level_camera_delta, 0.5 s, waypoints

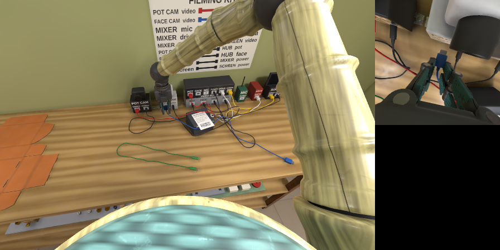R -121 571 630, 0 100 7, 99 -1 16, 20. Base. Head 3 48. Camera 640, 0 75 67, 100 0 0

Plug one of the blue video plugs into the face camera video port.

R500524501501500501480 B500500500
